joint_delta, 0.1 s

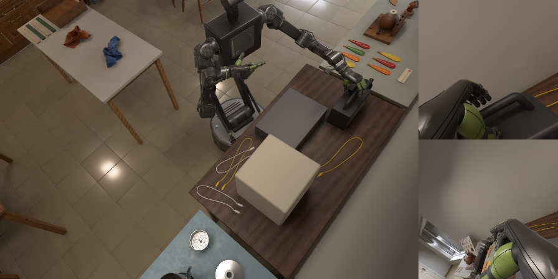R joints 40 28 13 134 97 -82 85, 328 -111 530, -26 96 -9, 96 27 3, 72, tips 15 -12 123, 15 106 124, 6 44 75, -10 40 67, -21 39 60. L joints 31 38 -18 90 23 -45 33, 652 340 198, 49 -11 -86, -86 -19 -47, 52, tips 15 -13 124, 21 -80 125, 4 -80 126, -12 -81 122, -28 -83 109. Torso joints 466. Base. Camera 1073 -720 1501, -46 17 -87, 56 81 -14

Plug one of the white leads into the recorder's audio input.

R500500500500500500500499t500500500i500500500m500500500r500500500l500500501 L500492497482495516496501t500500500i500500500m500500500r500500500l500499500 B500500500
